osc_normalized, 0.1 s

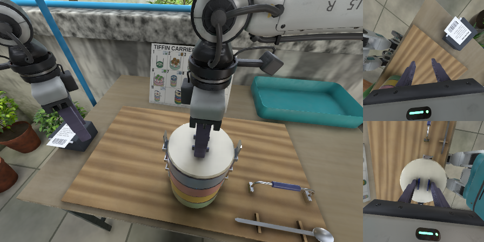R 370 -12 251, 0 0 -100, -100 5 0, 50. L 397 319 223, 0 0 -100, 74 67 0, 55. Base. Camera 150 9 548, 69 8 -72, 11 -99 0

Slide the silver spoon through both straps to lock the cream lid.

[0.000, 0.000, 0.037, 0.000, 0.000, 0.000, 0.21, 0.000, 0.000, 0.000, 0.000, 0.000, 0.000, 0.14, 0.000, 0.000, 0.000]
